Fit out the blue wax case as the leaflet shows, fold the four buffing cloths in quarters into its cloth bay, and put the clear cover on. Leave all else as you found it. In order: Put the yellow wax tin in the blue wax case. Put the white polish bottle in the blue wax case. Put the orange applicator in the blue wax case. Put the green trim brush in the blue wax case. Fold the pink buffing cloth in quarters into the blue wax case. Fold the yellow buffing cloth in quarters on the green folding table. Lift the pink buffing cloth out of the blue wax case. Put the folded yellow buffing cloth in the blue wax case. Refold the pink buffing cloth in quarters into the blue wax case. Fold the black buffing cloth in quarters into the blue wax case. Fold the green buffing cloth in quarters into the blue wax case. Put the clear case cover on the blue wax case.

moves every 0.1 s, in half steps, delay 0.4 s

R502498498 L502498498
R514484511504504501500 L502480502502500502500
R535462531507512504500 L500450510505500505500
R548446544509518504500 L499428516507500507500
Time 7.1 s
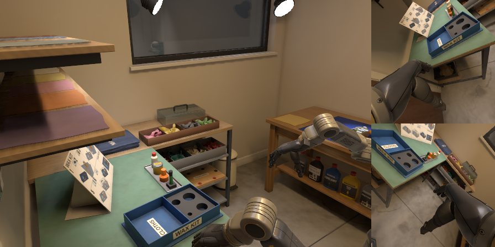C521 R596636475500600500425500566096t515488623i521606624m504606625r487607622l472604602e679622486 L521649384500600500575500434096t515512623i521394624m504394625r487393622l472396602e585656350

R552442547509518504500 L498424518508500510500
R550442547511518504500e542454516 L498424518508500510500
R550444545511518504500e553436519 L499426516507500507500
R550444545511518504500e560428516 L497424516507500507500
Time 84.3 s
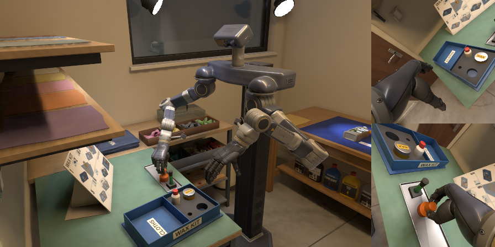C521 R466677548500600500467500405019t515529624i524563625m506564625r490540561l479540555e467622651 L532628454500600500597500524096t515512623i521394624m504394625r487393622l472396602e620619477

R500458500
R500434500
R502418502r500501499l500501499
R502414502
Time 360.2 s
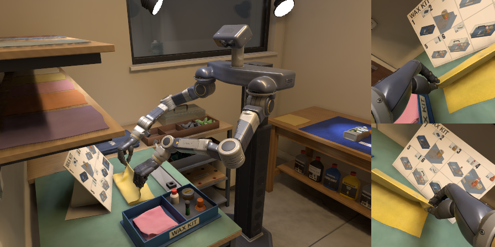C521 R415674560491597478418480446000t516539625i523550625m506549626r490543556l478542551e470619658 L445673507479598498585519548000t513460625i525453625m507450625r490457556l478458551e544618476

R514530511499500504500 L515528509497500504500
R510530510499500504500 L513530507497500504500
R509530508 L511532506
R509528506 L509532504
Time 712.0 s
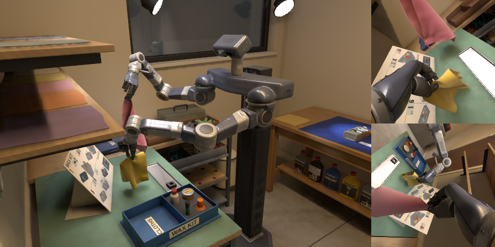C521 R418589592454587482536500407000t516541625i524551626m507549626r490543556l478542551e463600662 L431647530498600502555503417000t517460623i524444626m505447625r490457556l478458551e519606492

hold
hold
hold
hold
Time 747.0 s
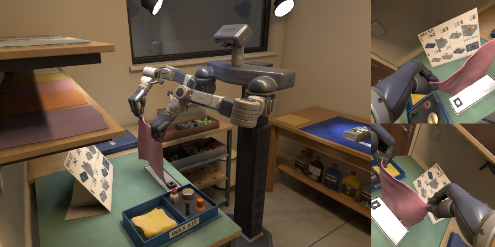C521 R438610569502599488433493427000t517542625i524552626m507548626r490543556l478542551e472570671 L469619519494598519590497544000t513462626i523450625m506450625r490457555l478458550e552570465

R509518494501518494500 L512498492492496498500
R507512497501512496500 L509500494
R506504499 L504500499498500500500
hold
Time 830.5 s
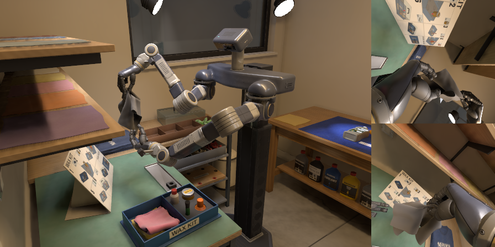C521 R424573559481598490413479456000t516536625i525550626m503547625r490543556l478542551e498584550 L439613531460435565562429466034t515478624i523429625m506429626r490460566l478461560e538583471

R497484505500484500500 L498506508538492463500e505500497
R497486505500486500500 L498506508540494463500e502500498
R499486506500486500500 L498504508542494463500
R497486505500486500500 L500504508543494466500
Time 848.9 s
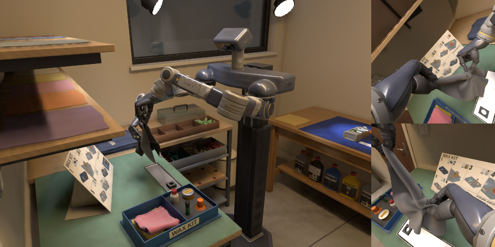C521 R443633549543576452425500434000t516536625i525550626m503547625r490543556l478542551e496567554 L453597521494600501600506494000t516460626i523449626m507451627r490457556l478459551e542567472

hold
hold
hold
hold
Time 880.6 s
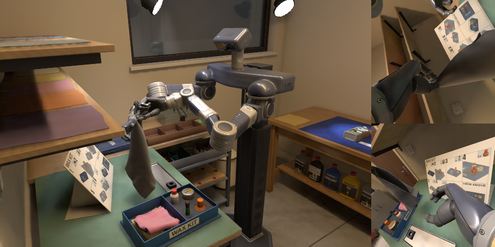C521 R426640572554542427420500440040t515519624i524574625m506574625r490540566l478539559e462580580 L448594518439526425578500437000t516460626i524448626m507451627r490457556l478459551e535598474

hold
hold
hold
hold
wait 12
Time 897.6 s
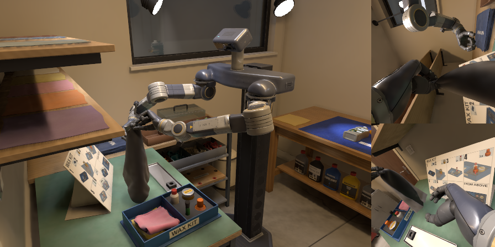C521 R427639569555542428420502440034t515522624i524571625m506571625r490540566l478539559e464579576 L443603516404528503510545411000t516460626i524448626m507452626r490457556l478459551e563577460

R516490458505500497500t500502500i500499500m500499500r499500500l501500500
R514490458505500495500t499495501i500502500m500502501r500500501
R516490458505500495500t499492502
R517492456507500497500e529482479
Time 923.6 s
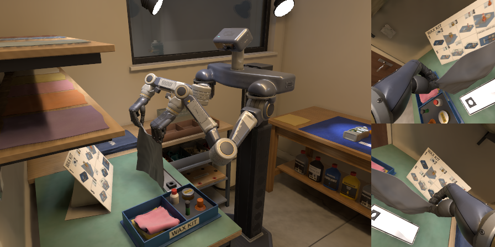C521 R437619565508599488417501445000t516539626i524551626m509552628r490543556l478541551e516576546 L469619514496600507587500549000t516459625i524447626m507453626r490457556l478459551e535618481

hold
hold
hold
hold
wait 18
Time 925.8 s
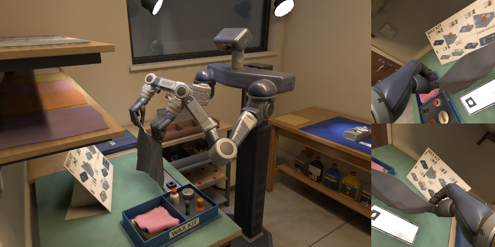C521 R437619565508599488417501445000t516539626i524551626m509552628r490543556l478541551e516576546 L469619514496600507587500549000t516459625i524447626m507453626r490457556l478459551e535618481

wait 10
R500504500 L498502500
R498512500 L495506497
R495518497 L489510494
R491522496 L485512491
R489524496 L484514491
R487522493 L485516491500500502500
R487518491 L485516493
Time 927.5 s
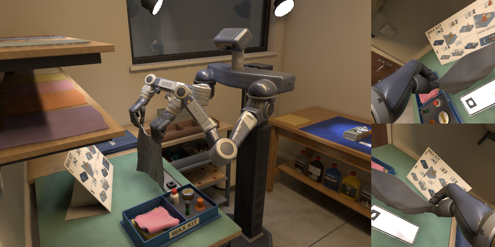C521 R437621564508599488417501445000t516539626i524551626m509552628r490543556l478541551e515577546 L467620513497600507587499549000t516459625i524447626m507453626r490457556l478459551e536618481

R485516491 L487516491
R482514490 L485516491
R480510488e487504502 L485518491
R480506488e492500500 L485516493
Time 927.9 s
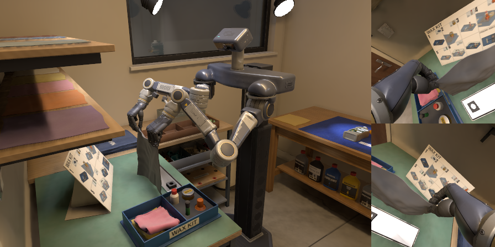C521 R433626562509599488417501445000t516539626i524551626m509552628r490543556l478541551e514580546 L463624511496600507587500549000t516459625i524447626m507453626r490457556l478459551e537620481

R482506490e492502500 L485514491
R482508490 L484512491
R480508488 L482512490
R480510488 L484514491
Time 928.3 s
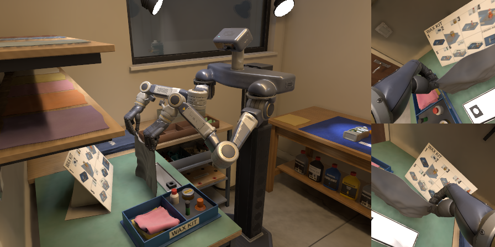C521 R429628560509599489417501445000t516539626i524551626m509552628r490543556l478541551e511581546 L460627509496600507587500549000t516459625i524447626m507453626r490457556l478459551e538622481

R482512490 L484514491
R484514491 L485514491
R484516491 L485514493e502498498
R484516491 L485514491
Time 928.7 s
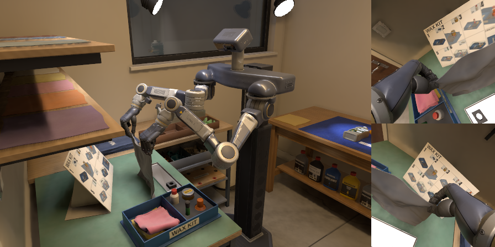C521 R425630557509599488417501445000t516539626i524551626m509552628r490543556l478541551e508583547 L456630506496600507587500549000t516459625i524447626m507453626r490457556l478459551e537623482

R485516491 L487514491
R489512494 L491512494
R495506497 L493508496
R498502500
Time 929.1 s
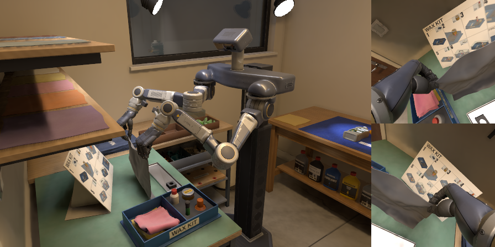C521 R421634555509599488417501445000t516539626i524551626m509552628r490543556l478541551e506585547 L452634504496600507587500549000t516459625i524447626m507453626r490457556l478459551e538622482

hold
L502498502
hold
hold
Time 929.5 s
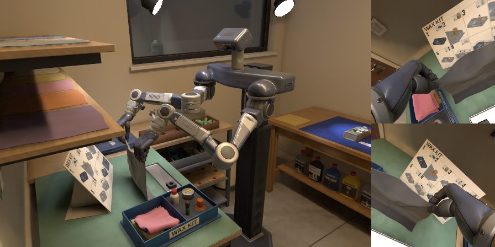C521 R418636553509599488417501445000t516539626i524551626m509552628r490543556l478541551e505586547 L450636502496600507587500549000t516459625i524447626m507453626r490457556l478459551e538623482

hold
hold
hold
hold
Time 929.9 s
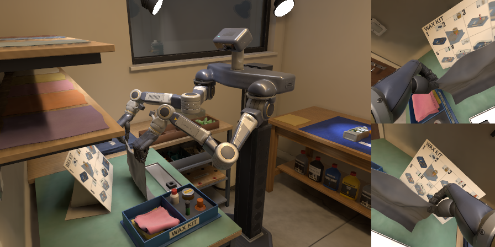C521 R418636553508599488417501445000t516539626i524551626m509552628r490543556l478541551e505586547 L450636503496600507587500549000t516459625i524447626m507453626r490457556l478459551e538623482

hold
hold
hold
hold
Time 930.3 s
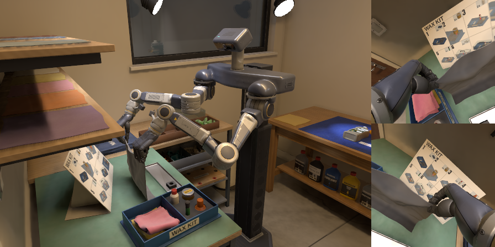C521 R418636553508599488417501445000t516539626i524551626m509552628r490543556l478541551e505586547 L450636503496600507587500549000t516459625i524447626m507453626r490457556l478459551e538623482

hold
hold
hold
hold
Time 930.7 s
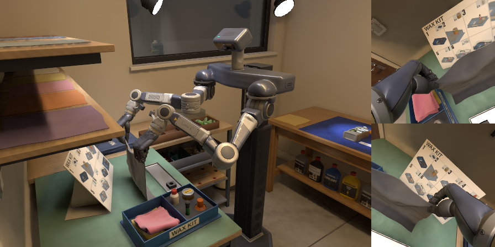C521 R418636553508599488417501445000t516539626i524551626m509552628r490543556l478541551e505586547 L450636503496600507587500549000t516459625i524447626m507453626r490457556l478459551e538623482

hold
hold
hold
hold
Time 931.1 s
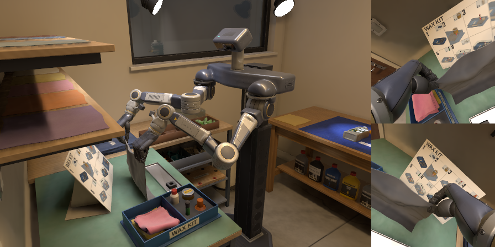C521 R418636553508599488417501445000t516539626i524551626m509552628r490543556l478541551e505586547 L450636503496600507587500549000t516459625i524447626m507453626r490457556l478459551e538623482

hold
hold
hold
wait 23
R498504500 L498504500
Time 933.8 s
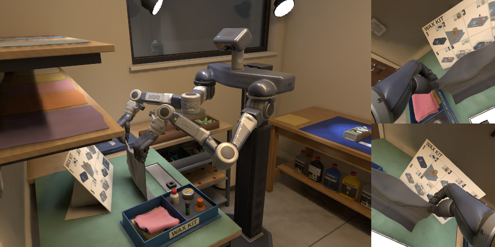C521 R418636553508599488417501445000t516539626i524552626m509552628r490543556l478541551e505586547 L450636503496600507587500549000t516459625i524447626m507453626r490457556l478459551e538623482

R495510497 L493512496
R491518494 L487518493
R487522493 L484522491
R485524493e485506503 L482524490
R485526493 L482524488
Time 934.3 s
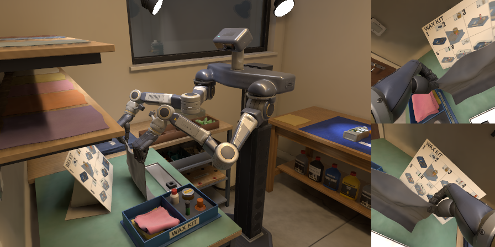C521 R417638552508599489417501445000t516539626i524552626m509552628r490543556l478541551e504587547 L449638502496600507587500549000t516459625i524447626m507453626r490457556l478459551e538623482

R485524491 L484522489
R485524491 L484522489
R485524491 L484524491
R487524491 L484524491
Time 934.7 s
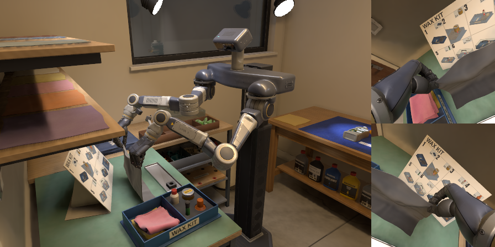C521 R414643551509599488417501445000t516539626i524552626m509552628r490543556l478541551e502589548 L445643500496600507587500549000t516459625i524447626m507453626r490457556l478459551e537624483

R487524491 L482524490
R487524493 L482524490
R485524493 L484524489
R485524491 L484522489
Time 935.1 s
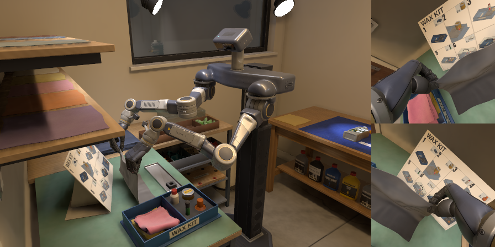C521 R411649548509599488417501445000t516539626i524552626m509552628r490543556l478541551e499593549 L441648497496600507587500549000t516459625i524447626m507453626r490457556l478459551e537625485

R485524491 L484520491
R485524491e486510507 L484522491
R485524491e486506507 L482524488
R487524493 L482524488
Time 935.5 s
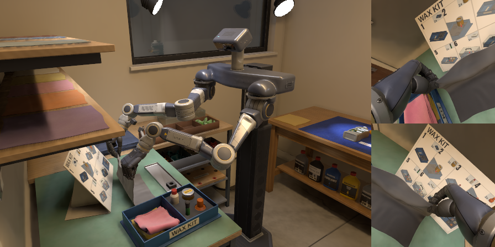C521 R407654546509599489417501445000t516539626i524552626m509552628r490543556l478541551e497596550 L436654494496600507587500549000t516459625i524447626m507453626r490457556l478459551e535626486

R491518496 L487516493
R495510497 L493510496
L498504498
hold
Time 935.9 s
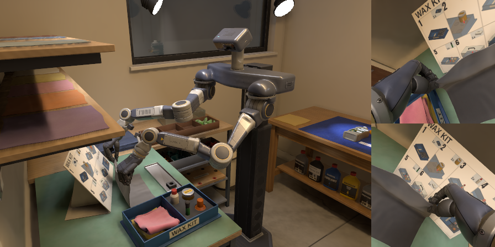C521 R403660544509599489417501445000t516539626i524552626m509552628r490543556l478541551e494598552 L432659492496600507587500549000t516459625i524447626m507453626r490457556l478459551e534625488

hold
R502498500
hold
hold
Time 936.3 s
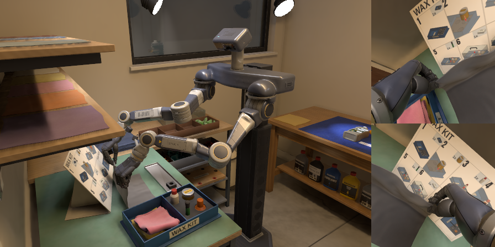C521 R402662544508599488417501445000t516539626i524552626m509552628r490543556l478541551e493599552 L431661491496600507587500549000t516459625i524447626m507453626r490457556l478459551e533625488

hold
hold
hold
hold
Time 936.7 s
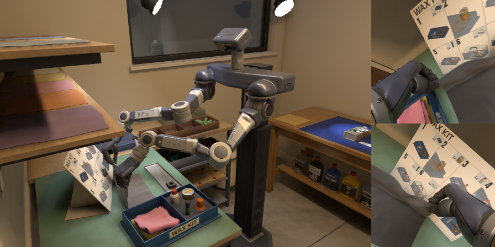C521 R402662544508599488417501445000t516539626i524552626m509552628r490543556l478541551e493599552 L431661491496600507587500549000t516459625i524447626m507453626r490457556l478459551e533625488

hold
hold
hold
hold
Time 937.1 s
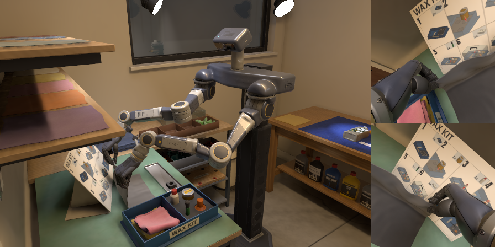C521 R402662544508599488417501445000t516539626i524552626m509552628r490543556l478541551e493599552 L431661491496600507587500549000t516459625i524447626m507453626r490457556l478459551e533625488

hold
hold
hold
hold
hold
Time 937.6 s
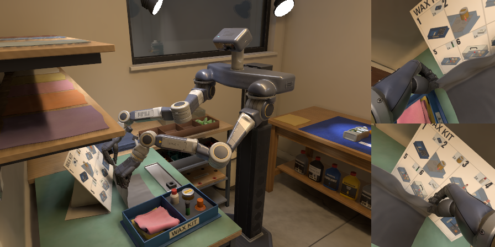C521 R402662544508599488417501445000t516539626i524552626m509552628r490543556l478541551e493599552 L431661491496600507587500549000t516459625i524447626m507453626r490457556l478459551e533625488

hold
hold
hold
hold
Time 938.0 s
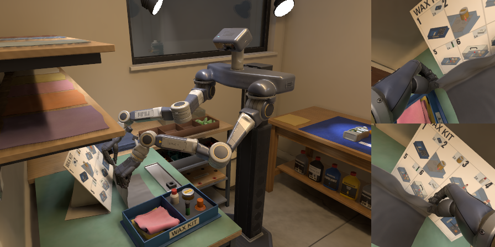C521 R402662544508599488417501445000t516539626i524552626m509552628r490543556l478541551e493599552 L431661491496600507587500549000t516459625i524447626m507453626r490457556l478459551e533625488

hold
hold
hold
hold
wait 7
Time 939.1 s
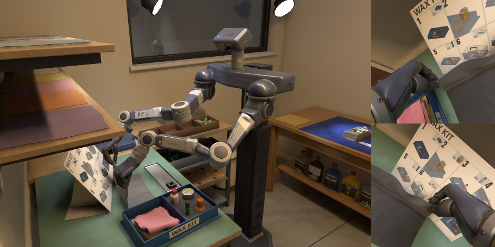C521 R402662544508599488417501445000t516539626i524552626m509552628r490543556l478541551e493599552 L431661491496600507587500549000t516459625i524447626m507453626r490457556l478459551e533625488

hold
hold
hold
hold
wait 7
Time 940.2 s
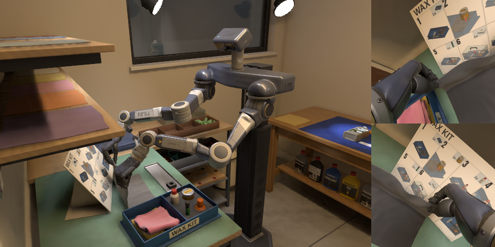C521 R402662544508599488417501445000t516539626i524552626m509552628r490543556l478541551e493599552 L431661491496600507587500549000t516459625i524447626m507453626r490457556l478459551e533625488

hold
R507504504500500502500 L507504505
R511510508499500504500 L513510509500500502500
R516516509497500504500 L518516510499500504500e518516493
